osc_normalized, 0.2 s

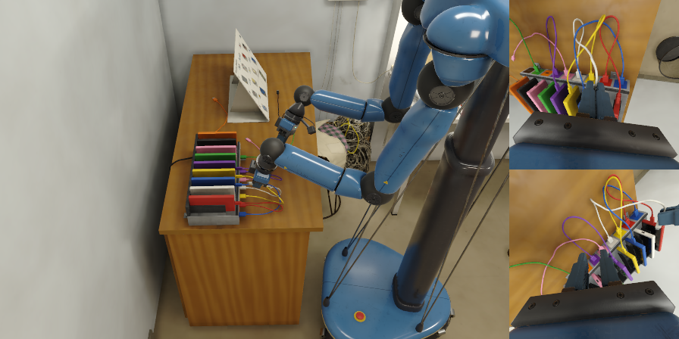R 483 -135 893, 38 42 -83, 18 84 51, 23. L 523 54 895, 26 -27 -93, 6 96 -27, 6. Base. Camera 342 1067 1915, 13 -72 -68, -99 -17 -1

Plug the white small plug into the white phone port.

[-0.019, -0.245, 0.003, -0.205, 0.088, 0.047, 0.50, 0.054, 0.001, 0.019, 0.106, -0.018, 0.098, 1.00, 0.000, 0.000, 0.000]
